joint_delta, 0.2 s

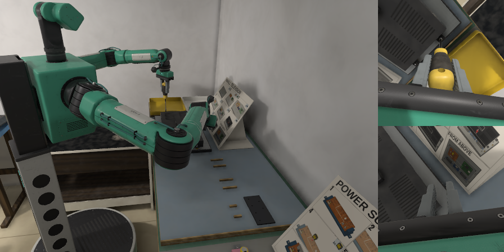R joints 63 79 -72 119 -109 40 14, 587 -348 138, 62 36 -70, 50 -87 0, 18. L joints 90 24 -83 87 -90 97 -114, 633 78 201, 0 0 -100, -7 100 0, 33. Torso joints 649. Base. Camera -192 -1115 684, 58 68 -45, 77 -64 3

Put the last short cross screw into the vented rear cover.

L503499499499500506315467 B500500500
